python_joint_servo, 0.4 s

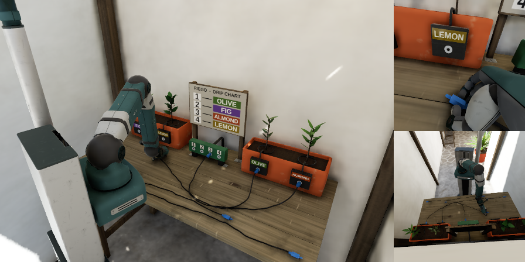R joints -40 66 107 -41 48, 482 395 -2, -2 56 -83, 100 6 1, 6, tips 18 30 106, 19 59 108, 6 44 74. Torso joints 739. Base. Camera -192 -739 847, 58 67 -46, 75 -66 -1
arm.servo_j([-0.692, 1.146, 1.862, -0.721, 0.832])
arm.gripper.move(0.006)
arm.move_thumb(0.018, 0.030, 0.106)
arm.move_index(0.019, 0.059, 0.108)
arm.move_middle(0.006, 0.044, 0.074)
torso.move(0.739)
base.move(0.000, 0.000, 0.000)

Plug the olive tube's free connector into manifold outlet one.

arm.servo_j([-0.690, 1.139, 1.866, -0.719, 0.831])
arm.gripper.move(0.000)
arm.move_thumb(0.019, 0.041, 0.102)
arm.move_index(0.020, 0.050, 0.103)
arm.move_middle(0.006, 0.044, 0.068)
